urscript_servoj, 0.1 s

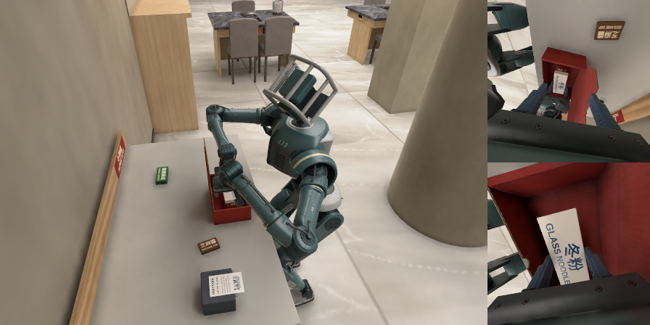R joints 92 18 -93 114 -89 87 5, 342 -8 864, 0 -1 -100, 100 0 0, 57. L joints 81 63 -53 118 117 -92 -31, 370 188 1026, -1 -49 -87, 100 -2 0, 78. Torso joints 304. Base. Camera 479 1028 1810, -16 -78 -61, -98 20 -1
servoj([1.6060, 0.3168, -1.6270, 1.9812, -1.5539, 1.5249, 0.0954]) # right
rq_move(123) # right
servoj([1.4165, 1.1006, -0.9321, 2.0511, 2.0375, -1.6097, -0.5411]) # left
rq_move(74) # left
set_torso([0.304])
set_base([0.000, 0.000, 0.0000])

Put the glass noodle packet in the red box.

servoj([1.5678, 0.3150, -1.6631, 1.9812, -1.6073, 1.4940, 0.0993]) # right
rq_move(132) # right
